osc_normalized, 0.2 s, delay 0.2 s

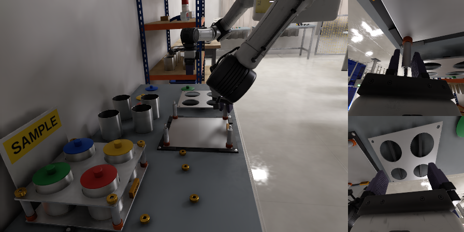R 352 -263 189, 0 -1 -100, -14 -99 1, 94. L 207 -32 62, -21 -27 -94, 78 -62 0, 29. Base. Camera 421 908 471, 3 -91 -42, -100 0 -5

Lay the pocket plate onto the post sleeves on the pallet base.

[0.001, 0.000, -0.038, 0.000, 0.000, 0.000, -0.28, 0.000, -0.001, 0.038, 0.000, 0.000, 0.000, 0.38, 0.000, 0.000, 0.000]
